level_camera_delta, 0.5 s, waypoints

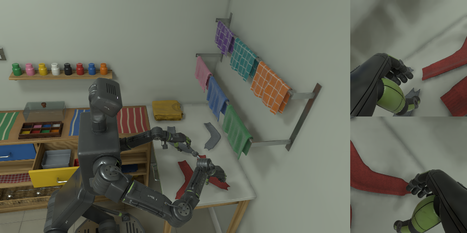R 320 1120 919, 3 100 1, 85 -3 52, 64, tips 15 6 124, 21 85 125, 4 85 125, -12 85 122, -28 86 109. L 167 1127 1161, 42 90 10, -88 43 -21, 36, tips 15 -21 124, 21 -73 126, 4 -73 125, -12 -73 122, -27 -75 109. Base. Camera 1383, 6 60 79, 100 -10 0

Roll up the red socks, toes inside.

R545521524499493501484t500508500i500490500m500491500r500491500l500492500 L564519500494499526498t500499500i500501500m500501500r499501500l500502500 B500500500
